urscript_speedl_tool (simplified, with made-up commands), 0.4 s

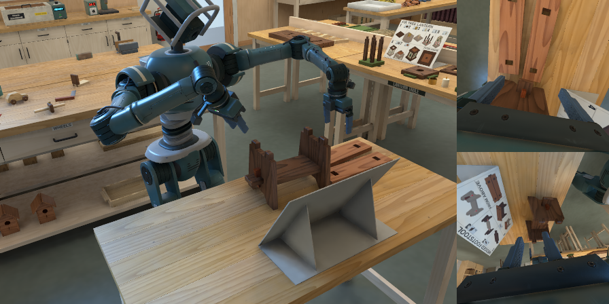R 9 494 1084, 41 83 39, -69 0 72, 38. L 390 647 1397, 10 99 4, 46 -1 -89, 110. Base. Camera 1726, -2 47 88, 100 4 0

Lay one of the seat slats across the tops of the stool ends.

right: speedl(in_tool([0.000, 0.000, 0.000, 0.00, 0.00, 0.00]), a=5)
right: rq_move(167)
left: speedl(in_tool([0.182, 0.010, 0.124, 0.01, -0.20, -0.03]), a=5)
left: rq_move(1)
set_base([0.000, 0.000, 0.000])
